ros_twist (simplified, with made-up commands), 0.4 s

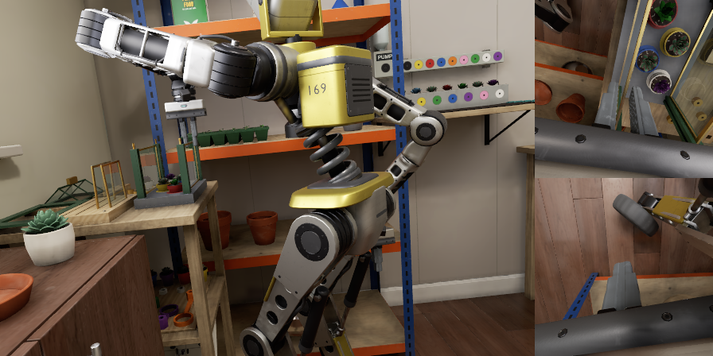R -24 -270 528, -9 11 -99, 64 77 3, 0. L 388 73 984, 1 -1 -100, 76 64 0, 16. Base. Camera -469 763 1033, 63 -76 -17, -77 -62 -10

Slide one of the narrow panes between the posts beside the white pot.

right_twist: {linear: {x: 0.000, y: 0.000, z: 0.000}, angular: {x: 0.00, y: 0.00, z: 0.00}}
right_gripper: {position: 0.000}
left_twist: {linear: {x: 0.025, y: 0.127, z: 0.087}, angular: {x: 0.00, y: 0.00, z: 0.00}}
left_gripper: {position: 0.016}
cmd_vel: {linear: {x: 0.000, y: 0.000}, angular: {z: 0.000}}
